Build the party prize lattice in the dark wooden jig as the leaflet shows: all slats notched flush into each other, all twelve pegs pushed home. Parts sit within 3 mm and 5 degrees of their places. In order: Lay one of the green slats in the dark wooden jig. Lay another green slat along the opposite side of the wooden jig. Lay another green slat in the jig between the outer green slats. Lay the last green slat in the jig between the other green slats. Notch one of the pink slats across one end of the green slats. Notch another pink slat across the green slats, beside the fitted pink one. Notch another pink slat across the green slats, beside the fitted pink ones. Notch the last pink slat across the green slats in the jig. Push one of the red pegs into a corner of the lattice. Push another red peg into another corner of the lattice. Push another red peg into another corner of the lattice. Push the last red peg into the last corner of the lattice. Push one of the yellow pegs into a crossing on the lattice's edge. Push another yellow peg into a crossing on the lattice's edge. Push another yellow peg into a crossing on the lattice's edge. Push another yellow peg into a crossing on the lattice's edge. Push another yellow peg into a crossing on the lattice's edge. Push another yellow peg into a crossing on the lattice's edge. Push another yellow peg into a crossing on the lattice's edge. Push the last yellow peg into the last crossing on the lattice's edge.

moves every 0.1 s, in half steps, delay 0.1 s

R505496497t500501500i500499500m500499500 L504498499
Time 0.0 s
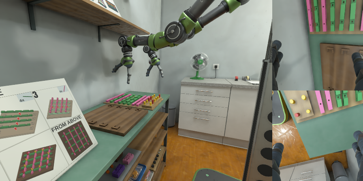C512 R541535564500600500418500557126t500425646i512574647m488574647e599449537 L473530502461588527572548450126t500575645i512426647m488426647e554467446

R504500499499496504500t500509500i500491500m500491500 L504502491
R501506504497490511500t500512500i500488500m500488500 L507510478500498500500
R499514511495480522500t500511500i500489500m500489500 L510520458501494502500
R494520516494470531500t500510499i500490499m500490499 L515532438501492502500
R494526518494458539500t500511500i500489500m500489500 L522540418501488504500
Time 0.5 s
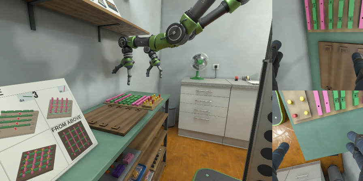C512 R540536566493600498414495551107t500437646i512561647m488561647e601451537 L474532498460588527573548451126t500575645i512426647m488426647e555469444

R497526521494446547500t500511500i500489500m500489500 L532546401503486503500
R507522521497438550500t500512500i500488500m500488500 L540548390503486503500
R519516518499432550500t500511500i500489500m500489500 L546546385502484501500
R533508514504430547500t500511500i500489500m500489500 L550540390501486502500
R544502509507428544500t500511500i500488500m500488500 L550534400501486502500
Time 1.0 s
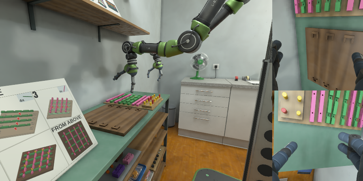C512 R539541570464592485407466515073t500454646i512545647m488545647e613465535 L481542477456587524576550459126t500575645i512426647m488426647e567481431

R559496505511426541500t500512500i500488500m500488500 L548526415501488502500
R570492500515424535500t500512500i500488500m500488500 L544520431501490502500
R584488497520422530500t500512500i500488500m500488500 L536514447501492502500
R595484494524422527500t500509500 L527508460499494502500
R607480491526420522500t500510497i500492498m500492498 L518504473
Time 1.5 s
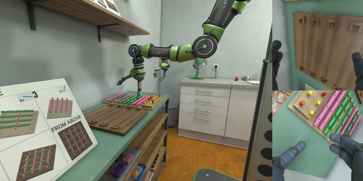C512 R552540570453583470425445464040t500471646i512528647m488528647e631479529 L489547462453586521579551465126t500575645i512426647m488426647e580488421

R615476491531422515500t500504500i500496500m500496500
R624470490536422509500t500509497i500493498m500493498 L505500495500498500500
R632466490538424504500t500518494i500486496m500486496
R638462491539424500500t500504499i500496499m500496499
R644456491542426493500t500510497i500491498m500491498
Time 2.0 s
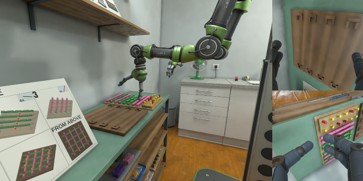C512 R577534568464587466464453419011t500487642i512515644m488515644e651489516 L491547459453586520579551466126t500575645i512426647m488426647e583489420

R645450493545430488500t500489504i500507503m500507503
R643442494545434484500
R635440496542440481500
R623440497540448479500
R603446498534458479500
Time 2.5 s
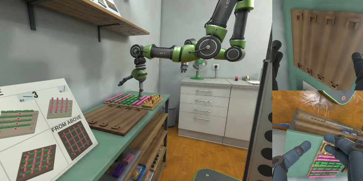C512 R606524568485597483505483402025t500479645i512520647m488520647e669492500 L491547459453586520579551466126t500575645i512426647m488426647e583489420

R584452499528468482500
R566460499521476484500
R549470498515482488500
R532480498510490491500
hold
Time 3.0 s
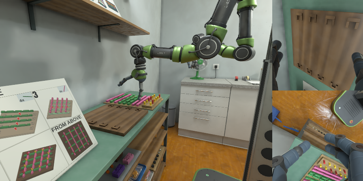C512 R621515568499600498525499403026t500478645i512521647m488521647e677491490 L491547459453586520579551466126t500575645i512426647m488426647e583488420

hold
R504498499
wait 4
L503498497
R503498497
hold
hold
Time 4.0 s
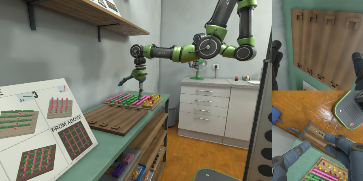C512 R623514568500600500526500403026t500478645i512521647m488521647e678491489 L491547459453586520579551466126t500575645i512426647m488426647e583489420

hold
hold
L502498499 B501499503
B502498510
B504496521
B507494531
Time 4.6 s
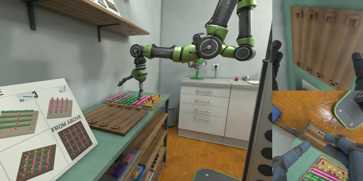C512 R620514568500600500528500404026t500478645i512521647m488521647e678491490 L491547456452586519580551468126t500575645i512426647m488426647e583489419

B510491541
B512490550
B513488558
B514487564
B516486569
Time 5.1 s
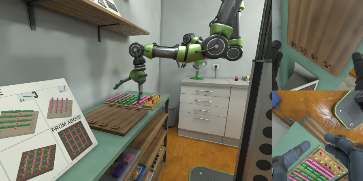C512 R595514568500600500545500411026t500478645i512521647m488521647e667491501 L489547434450586510584551483126t500575645i512426647m488426647e586488415

B517486574
B518485577
B518485578
B518485578
B518485576
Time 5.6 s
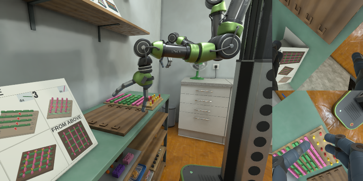C512 R558514557500600500569500427026t500478645i512521647m488521647e647491514 L494547399449586495585551508126t500575645i512426647m488426647e593489408

B517485573
B516486569
B515488564
B513489557
B511490548
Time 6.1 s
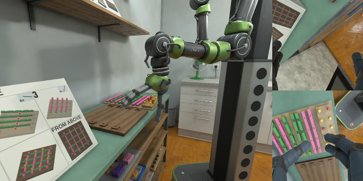C512 R528514539500600500585500448026t500478645i512521647m488521647e624491520 L508547369452586482580551530126t500575645i512426647m488426647e601489405

B509492540
B507494530
B504496520
B502498510
hold
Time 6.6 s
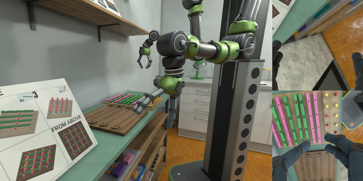C512 R516514528500600500591500459026t500478645i512521647m488521647e612491521 L517547357455586476576551540126t500575645i512426647m488426647e605489403

hold
hold
hold
hold
R502504501 L502502501
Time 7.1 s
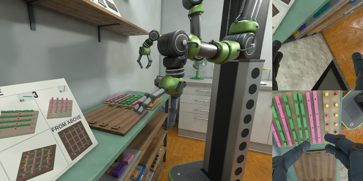C512 R516514528500600500591500459026t500478645i512521647m488521647e612491521 L517547357455586476576551540126t500575645i512426647m488426647e606489403

R502512501e500514500 L502512501e500514500
R504526501e498528499 L503526500e500528500
R504540501e497544500 L503540500e498544499
R502554501e500552500 L502554501e498550499
R502564501e503554500 L502562501e498554499
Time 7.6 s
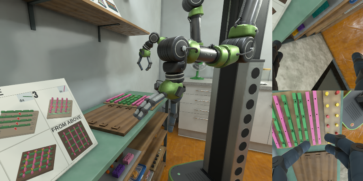C512 R516519528500600500591500459026t500478645i512521647m488521647e612494521 L517552357455586476576551540126t500575645i512426647m488426647e606492403

R502564501e503554500 L502564501e498554499
R502560501e502554501 L502558501e498554499
R502556501e500554500 L502554501e498554499
R502554501e497554500 L502554501e498554499
R503550500e497554500 L502550501e498554499
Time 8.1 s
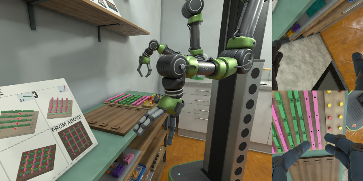C512 R516532528500600500591500459026t500478645i512521647m488521647e613506521 L517565357455586476576551540126t500575645i512426647m488426647e605503403

R502550501e497554500 L502550501e498554499
R502552501e497554500 L502550501e498554499
R502552501e497554500 L503552500e500554500
R502554501e500554500 L503554500e498554499
R503554500e500554500 L503554500e498554499
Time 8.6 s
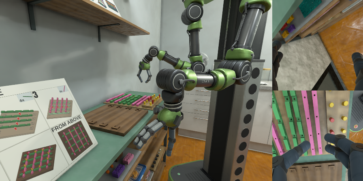C512 R516544528500600500591500459026t500478645i512521647m488521647e613519521 L517577357455586476576551540126t500575645i512426647m488426647e605517403

R503554500e500554500 L502554501e498554499
R503552500e497554500 L502552501e498554499
R502548501e496554499 L502548501e498554499
R502540501e493556500 L502540501e500554500
R502528501e493542500 L502526501e500542500
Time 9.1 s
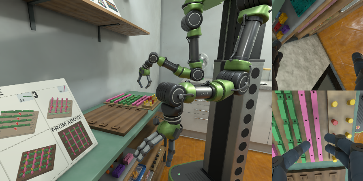C512 R516554528500600500591500459026t500478645i512521647m488521647e613528521 L517587357455586476576551540126t500575645i512426647m488426647e605526403

hold
hold
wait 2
E495500
E474499
E443497
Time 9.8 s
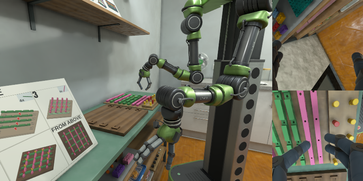C512 R516556528500600500591500459026t500478645i512521647m488521647e612533521 L517590357455586476576551540126t500575645i512426647m488426647e606531403

E410496
E386495
E378495
E387495
E413496
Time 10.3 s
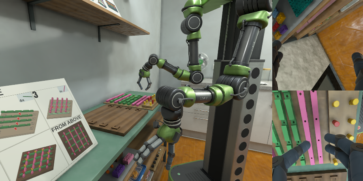C512 R516557528500600500591500459026t500478645i512521647m488521647e612533521 L517590357455586476576551540126t500575645i512426647m488426647e606531403

E448498
hold
hold
hold
hold
